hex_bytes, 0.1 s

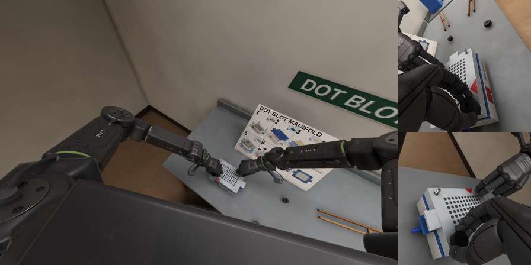R 223 671 194, 0 100 1, -100 0 1, 19, tips 14 22 104, 20 53 105, 5 53 105, -9 34 55, -18 33 49. L 70 671 198, 0 100 0, -96 0 26, 19, tips 12 -25 104, 20 -57 105, 5 -56 105, -8 -34 54, -18 -33 49. Base. Camera 749, 0 83 55, 100 0 0

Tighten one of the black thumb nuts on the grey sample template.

7FF8078008007FA9C6F4C7F67E680C8008008008008008008008007EF80080080080180280480D7EA9CCF3F800800800800800800800800800800800800800800800800800800
